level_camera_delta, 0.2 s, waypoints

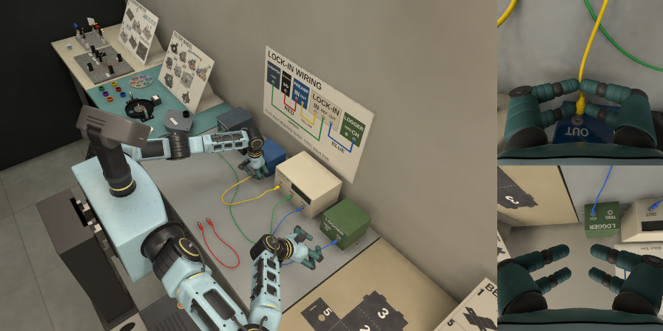R 208 999 610, 72 57 40, -48 0 88, 24, tips 19 -20 109, 19 20 109, -19 19 109, -19 -20 109. L 29 1169 1071, 1 100 1, -70 0 71, 0, tips 19 7 109, 19 -8 109, -19 -12 109, -19 13 109. Base. Camera 1194, 0 72 70, 100 0 0

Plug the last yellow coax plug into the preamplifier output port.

R500500501499500501501t500500500i500500500m500501500r500499500 L503500502500499500500t500493495i500511491m500510493r500489493 B500500500
